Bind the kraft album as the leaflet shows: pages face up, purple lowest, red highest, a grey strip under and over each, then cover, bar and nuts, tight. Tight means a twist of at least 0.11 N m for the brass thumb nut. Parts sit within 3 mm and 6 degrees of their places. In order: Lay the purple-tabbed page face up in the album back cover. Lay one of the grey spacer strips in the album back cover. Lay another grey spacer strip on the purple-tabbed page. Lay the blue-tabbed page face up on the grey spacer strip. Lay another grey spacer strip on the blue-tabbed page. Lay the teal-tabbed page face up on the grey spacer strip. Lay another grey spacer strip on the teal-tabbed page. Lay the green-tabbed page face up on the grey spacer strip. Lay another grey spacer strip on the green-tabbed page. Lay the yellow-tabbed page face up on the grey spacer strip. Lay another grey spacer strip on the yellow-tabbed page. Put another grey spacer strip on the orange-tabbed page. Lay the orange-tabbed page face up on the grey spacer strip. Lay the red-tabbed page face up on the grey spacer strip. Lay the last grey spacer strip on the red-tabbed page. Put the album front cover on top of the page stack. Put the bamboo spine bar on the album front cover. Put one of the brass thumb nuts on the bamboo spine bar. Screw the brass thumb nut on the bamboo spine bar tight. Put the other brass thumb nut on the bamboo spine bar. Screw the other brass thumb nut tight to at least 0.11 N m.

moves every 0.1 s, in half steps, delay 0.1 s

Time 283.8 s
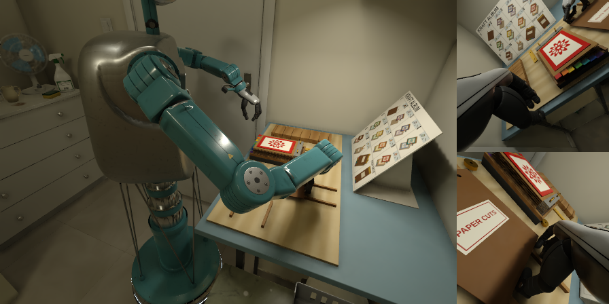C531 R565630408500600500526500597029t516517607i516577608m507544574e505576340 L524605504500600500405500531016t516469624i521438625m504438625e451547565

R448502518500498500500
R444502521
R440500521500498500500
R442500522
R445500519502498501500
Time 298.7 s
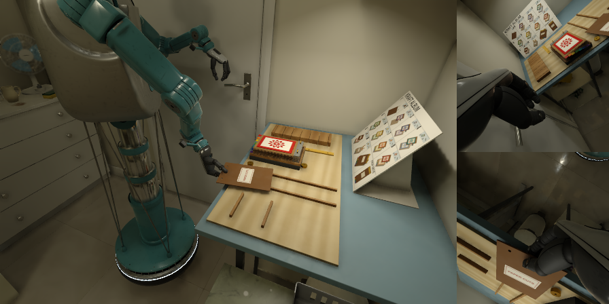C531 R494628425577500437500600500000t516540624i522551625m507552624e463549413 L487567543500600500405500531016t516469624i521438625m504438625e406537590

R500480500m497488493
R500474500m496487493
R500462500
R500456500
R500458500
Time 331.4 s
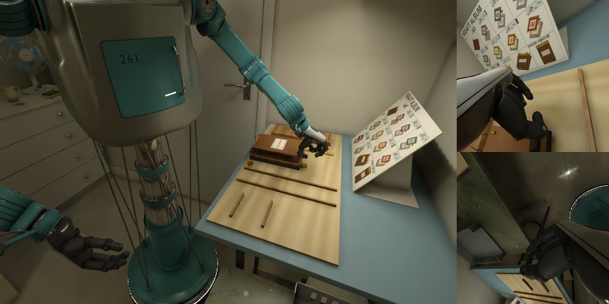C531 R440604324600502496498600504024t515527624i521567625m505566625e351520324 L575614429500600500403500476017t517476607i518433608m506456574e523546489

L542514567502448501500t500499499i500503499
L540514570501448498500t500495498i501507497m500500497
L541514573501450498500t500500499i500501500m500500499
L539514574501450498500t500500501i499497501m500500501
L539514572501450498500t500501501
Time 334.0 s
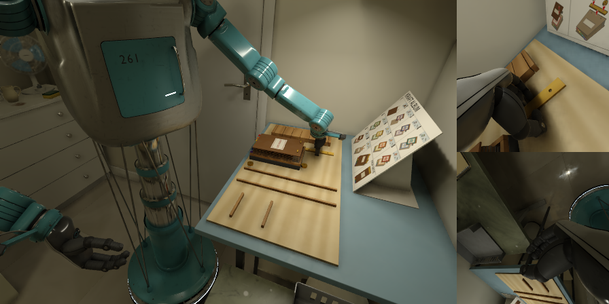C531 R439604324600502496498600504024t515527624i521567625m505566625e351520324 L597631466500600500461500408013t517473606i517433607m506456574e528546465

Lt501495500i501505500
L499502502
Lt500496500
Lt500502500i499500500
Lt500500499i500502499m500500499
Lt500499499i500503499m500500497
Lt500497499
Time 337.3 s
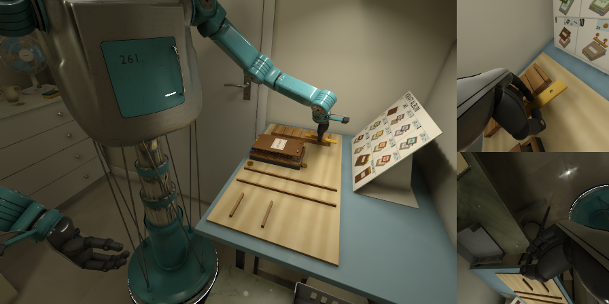C531 R440604324600502496498600504024t515527624i521567625m505566625e351520324 L595613465499600500455500411009t518470607i518437608m506455563e527544484

L460488477498564508500
L461496475497566510500
L463498476497566510500e497462559
L460498477497566510500
L460498477497566510500
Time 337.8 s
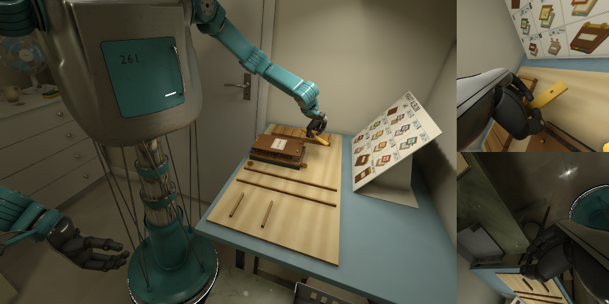C531 R440604324600502496498600504024t515527624i521567625m505566625e351520324 L586609460493600501415495448009t518470607i518437608m506455563e523538502

L460498477497568510500
L460498477498566508500
L460498477498564508500
L464498479497560510500
L469500482496552507500
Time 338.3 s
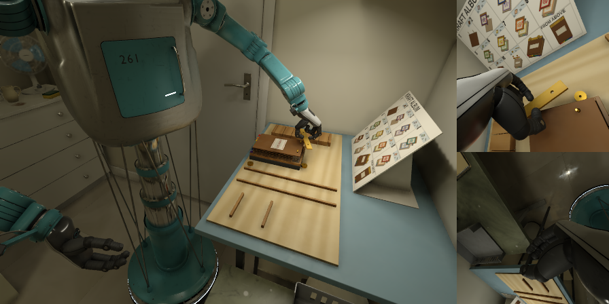C531 R440604324600502496498600504024t515527624i521567625m505566625e351520324 L575608454488599506401487505009t518470607i518437608m506455563e524527512

L476504485497540505500
L487512491498524504500
L496516495499510502500
L499512497
L500506500
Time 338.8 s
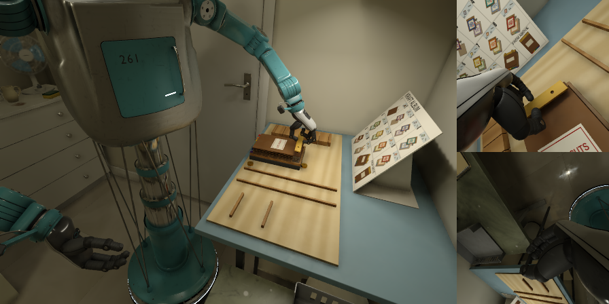C531 R440604324600502496498600504024t515527624i521567625m505566625e351520324 L569610451486599509408483535009t518470607i518437608m506455563e526523513

hold
hold
hold
L503504504479504494500
L502510505460508491500
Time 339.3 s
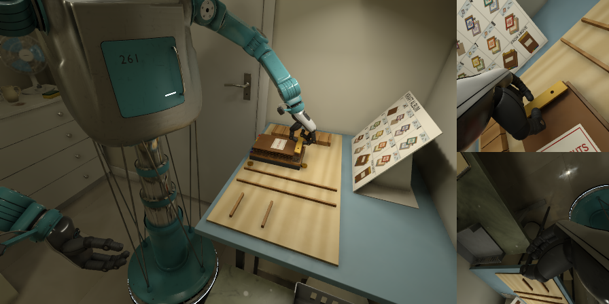C531 R440604324600502496498600504024t515527624i521567625m505566625e351520324 L569611451486599507408485536009t518470607i518437608m506455563e525524513

L499510506468506492500
L499508502
L501506498496500498500
L503506499
hold
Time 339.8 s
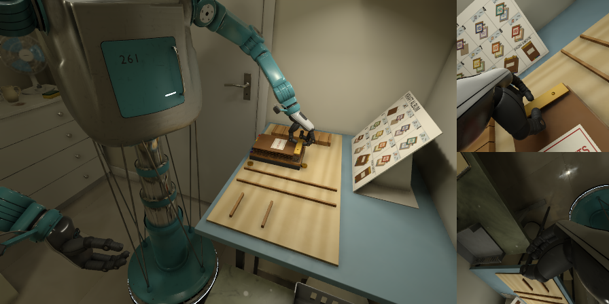C531 R440604323600502496498600504024t515527624i521567625m505566625e351520324 L570614451491599490409496541009t518470607i518437608m506455563e522523517

L500504500
L500506500
L500510500
hold
hold
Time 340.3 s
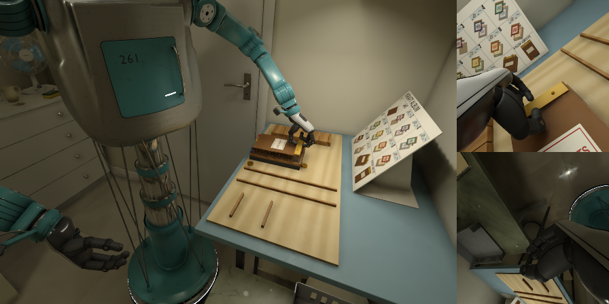C531 R440604324600502496498600504024t515527624i521567625m505566625e351520324 L570615451491599490409496541009t518470607i518437608m506455563e521524517

hold
L498502499
hold
L498502499
hold
hold
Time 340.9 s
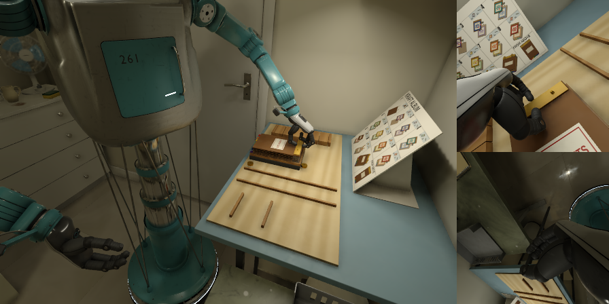C531 R440604324600502496498600504024t515527624i521567625m505566625e351520324 L570616451491599490409496541009t518470607i518437608m506455563e521525517

hold
Lt500497498i500503499
Lt501500500i500501500
Lt500501500i500499500
Lt500502500i500498500
Lt500503500i500497500
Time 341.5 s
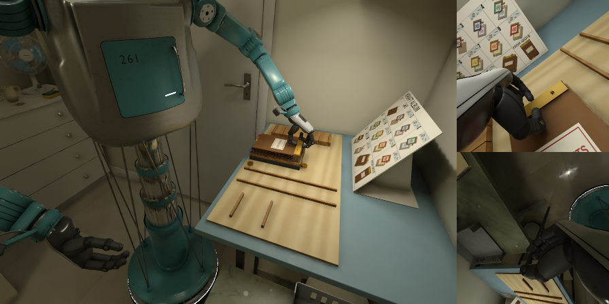C531 R440604324600502496498600504024t515527624i521567625m505566625e351520324 L569616451491599490409496541009t518470607i518437608m506455563e521525517

Li500497500m500501504
Lm500500506
Lm500500506
Lm500500506
Lm500501505
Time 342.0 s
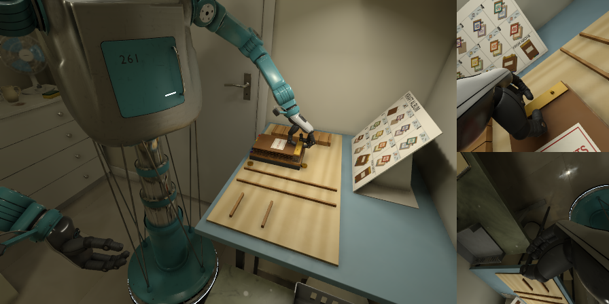C531 R440604324600502496498600504024t515527624i521567625m505566625e351520324 L569616451491599490409496541013t518473607i518434608m506456569e521525517

L500498500
L500492500
L500482500m500500501
L500468500
L500460500e520454506
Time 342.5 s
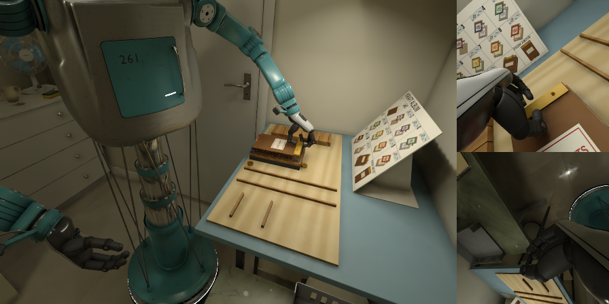C531 R440604324600502496498600504024t515527624i521567625m505566625e351520324 L569614451491599490409496541013t518473607i518433608m506457574e521523517

L499458502e522448505
L500464500e516456504
L500474500e511472501
L500486500
L500496500
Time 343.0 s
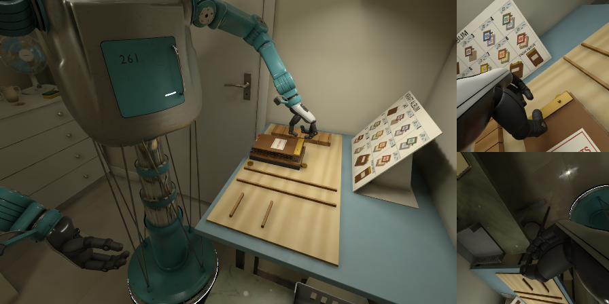C531 R440604324600502496498600504024t515527624i521567625m505566625e351520324 L569604451491599490409496541013t518473607i518433608m506457574e525512519

hold
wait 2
Lt500500501i499499502m500500501
Lt500506508i499491510m499499511
Lt500520517i501477517m498485535
Lt499531515i503468513m499463546
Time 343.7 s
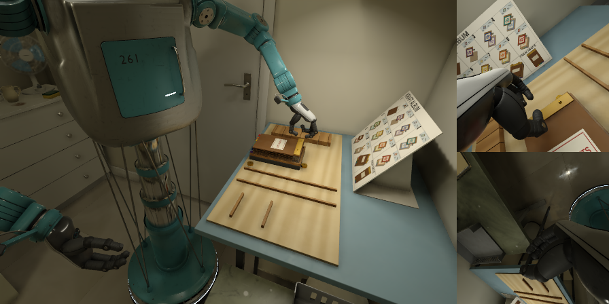C531 R439604324600502496498600504024t515527624i521567625m505566625e351520324 L569604451491599490409496541016t518475610i517430612m506457578e526512519

Lt500531506i506474504m501443535
Lt498519500i506487499m502454515
Lt498509499i504495499m502473502
hold
hold
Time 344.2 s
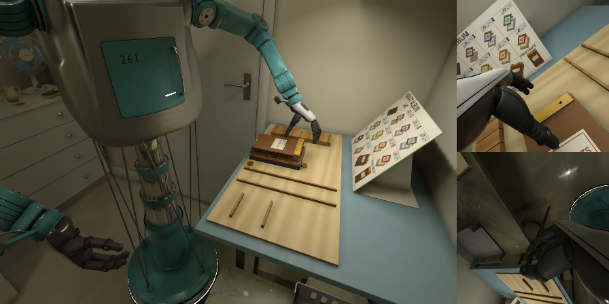C531 R440604324600502496498600504024t515527624i521567625m505566625e351520324 L570604451491599490409496541096t516512623i524394624m507396626e526512519

hold
Lt499490501i500505501m500505499
Lt499484502i500511501m500511500
Lt500484501i500512501m500512500
Lt500487500i500511500m500512500
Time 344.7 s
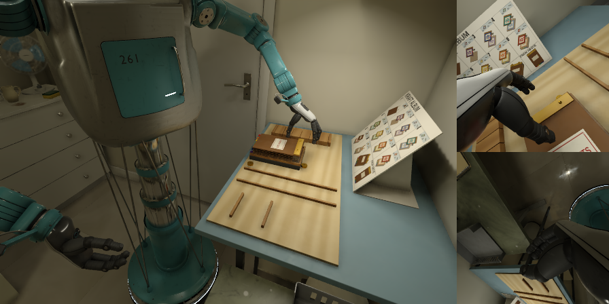C531 R440604324600502496498600504024t515527624i521567625m505566625e351520324 L570604451491599490409496541082t515500625i524403626m507402625e526512519

Lt500489500i500511500m500512500
Lt500487500i500510500m500512500
Lt500488500i500511500m500512500
Li500511500m500512500
Lt500498500i500505500m500505500
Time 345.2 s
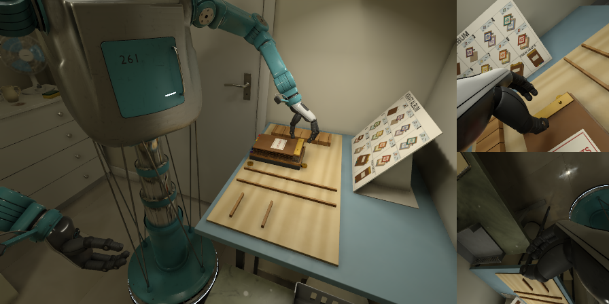C531 R440604324600502496498600504024t515527624i521567625m505566625e351520324 L569604451491599490409496541045t515481625i524421626m507421625e526512519

Lt500498500i500505500m500504500
Lt500498499i500503499
Lt500499500i500503500
L495500497t500498500i500502500m500501500
L489500495t500501500i500501500
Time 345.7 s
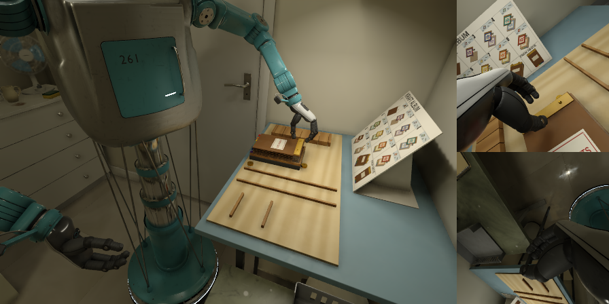C531 R440604324600502496498600504024t515527624i521567625m505566625e351520324 L569604450491599490409496541035t515478624i524428626m507427625e525512519

L475502487503500499500
L459504479505500496500t500501500i500499500
L439506466505500494500i500499500
L424508456507500495500
L408510451507500495500
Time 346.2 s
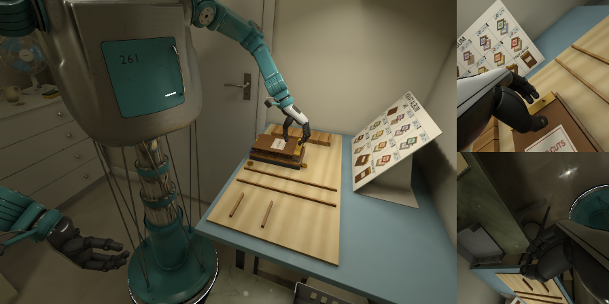C531 R439604324600502496498600504024t515527624i521567625m505566625e351520324 L557605444494600494409497541036t515479624i524428625m507428625e520522520

L399510451508500493500
L394510461508500493500e451570486
L390512477507502495500
L394518500505502496500
L402526524
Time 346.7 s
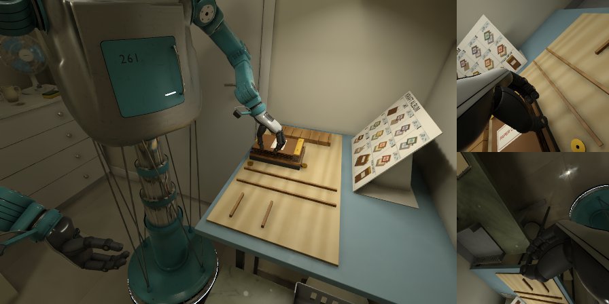C531 R440604324600502496498600504024t515527624i521567625m505566625e351520324 L530608437500600500409500541036t515479624i524428625m507428625e506539518

L425536531
L455548522
L481550511
L495538504
L500522500
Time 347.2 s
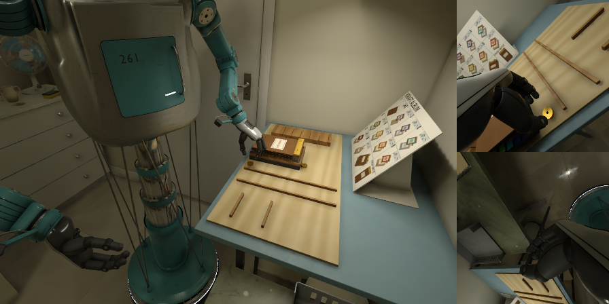C531 R440604324600502496498600504024t515527624i521567625m505566625e351520324 L519618441500600500409500541036t515479624i524428625m507428625e497542520

hold
hold
hold
L500506500
L499516502e502504496
L499522502
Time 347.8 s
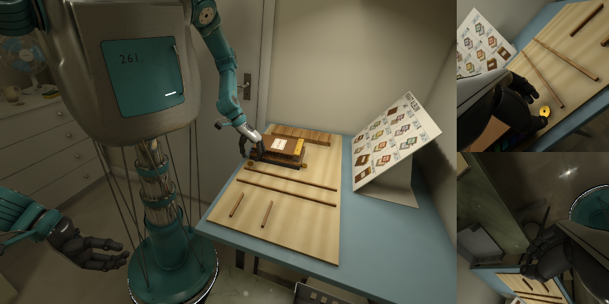C531 R440604324600502496498600504024t515527624i521567625m505566625e351520324 L519621441500600500409500541036t515479624i524428625m507428625e496543519

L502522501
L500522500
L500518500
L500512500
L500508500
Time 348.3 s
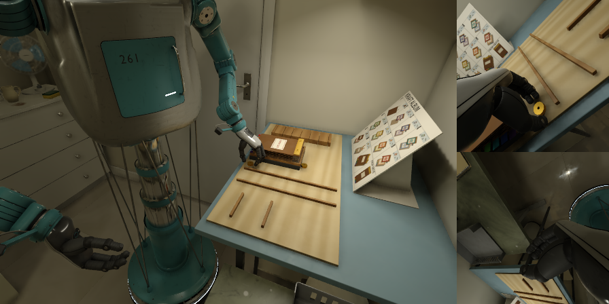C531 R439604324600502496498600504024t515527624i521567625m505566625e351520324 L519626441500600500409500541036t515479624i524428625m507428625e495545518

hold
hold
hold
Lt500495500i500505500m500505500
hold
Li500505500m500505500
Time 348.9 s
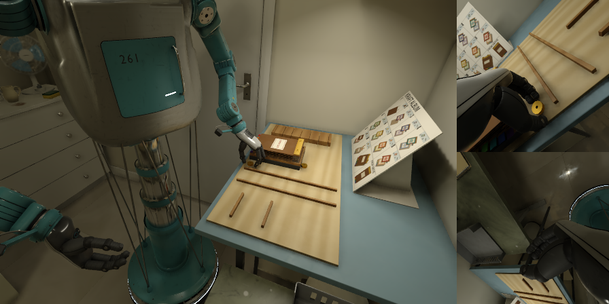C531 R439604324600502496498600504024t515527624i521567625m505566625e351520324 L519627441500600500409500541031t515476624i524430625m507430625e494545517

Lt500496500i500505500m500505500
Lt500496500i500505500m500505500
Lt500496500i500505500m500505500
Lt500496500i500505500m500505500
Lt499500500i500501500m500501500
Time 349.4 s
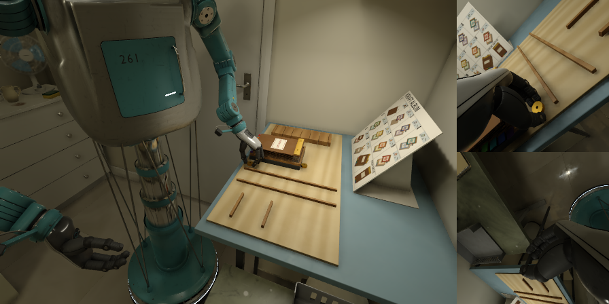C531 R440604324600502496498600504024t515527624i521567625m505566625e351520324 L519627441500600500409500541020t515472624i524437626m507437626e494545517

Lt500496499i500502499m500502499
Lt501491498i499503499m500504498
Lt501489497i499504499m499505498
hold
Lt501489497i499506498m500506497
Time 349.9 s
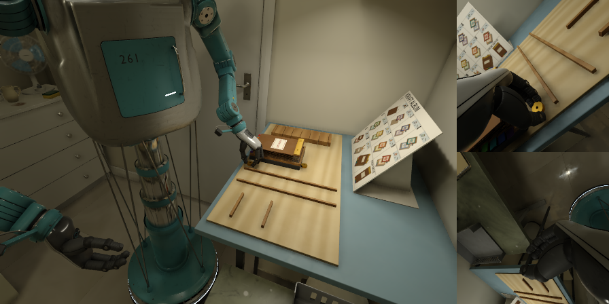C531 R440604324600502496498600504024t515527624i521567625m505566625e351520324 L519627441500600500409500541018t515471624i524438626m506438626e494545517

hold
hold
hold
hold
hold
L500498500
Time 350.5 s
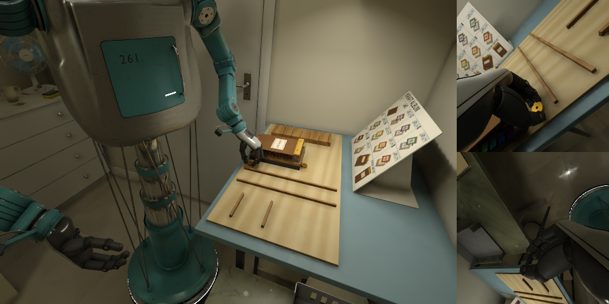C531 R440604324600502496498600504024t515527624i521567625m505566625e351520324 L519627442500600500409500541017t516470624i523439625m507438625e494545518

L500492500
L500486500
L500478500
L500476500
L500476500
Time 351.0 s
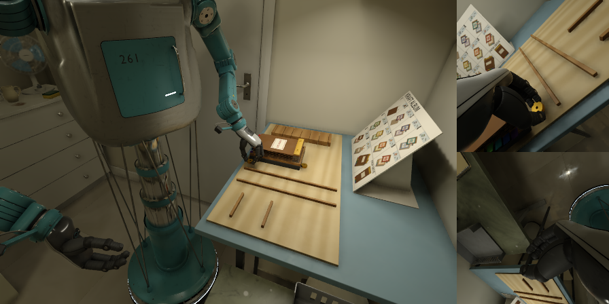C531 R440604324600502496498600504024t515527624i521567625m505566625e351520324 L519623441500600500409500541017t516470624i523439625m507438625e495544519

L500480500
L500484500
L500490500
hold
hold
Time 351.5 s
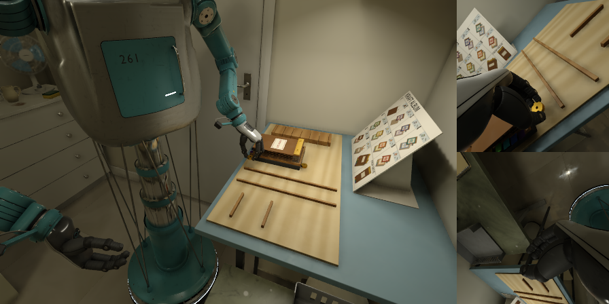C531 R440604324600502496498600504024t515527624i521567625m505566625e351520324 L519619441500600500409500541017t516470624i523439625m507438625e496542520

hold
L500490500
L500478500
L500460500e518482509
L504446500500496500500e522478509
L520440506500482500500
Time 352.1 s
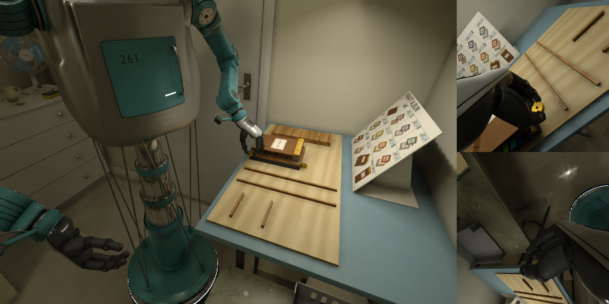C531 R439604324600502496498600504024t515527624i521567625m505566625e351520324 L519613441500600500409500541017t516470624i523439625m507438625e498540521

L537444512500466500500
L550464517500454500500
L560484519500446500500
L563496521500442500500e488538471
L563500521500440500500e491540464
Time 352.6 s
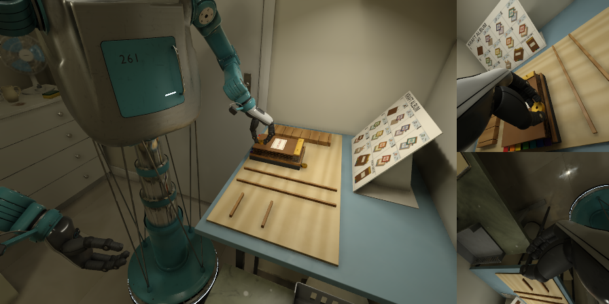C531 R439604324600502496498600504024t515527624i521567625m505566625e351520324 L531603445500600500400500506017t516470624i523439625m507438625e498541520

L563500521501440498500e494542459
L563500521503442499500
L563500521502442501500
L563500521500440500500
L563500521501440498500
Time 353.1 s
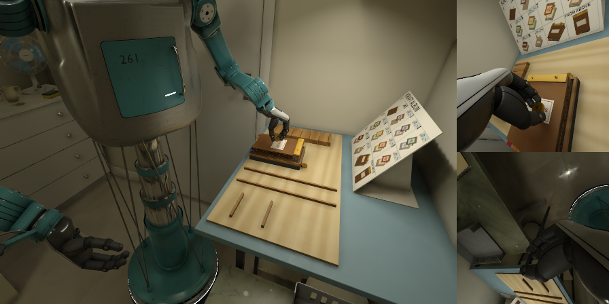C531 R439604324600502496498600504024t515527624i521567625m505566625e351520324 L547603451500600500411500454017t516470624i523439625m507438625e497552509

L563500521501442498500e523524442
L563500521500442500500e530516441
L563498521500442500500
L561500520501444498500
L559500521501448498500
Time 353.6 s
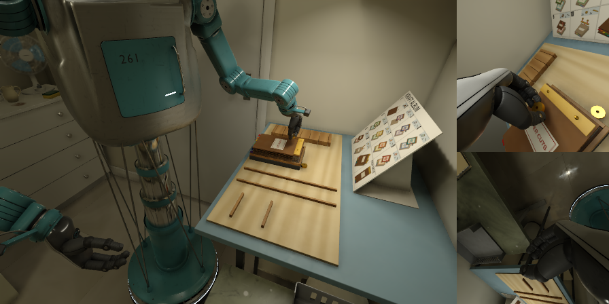C531 R440604324600502496498600504024t515527624i521567625m505566625e351520324 L566604457500600500452500413017t516470624i523439625m507438625e505558490

L548502516500456500500
L537506512500466500500
L521514506501480498500
L507516504
L502512501
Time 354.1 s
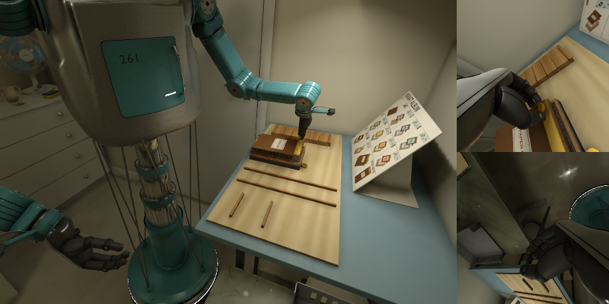C531 R440604324600502496498600504024t515527624i521567625m505566625e351520324 L574606460500600500476500403017t516470624i523439625m507438625e510558481

hold
L500500500t500489497i500505499m499505499
hold
hold
hold
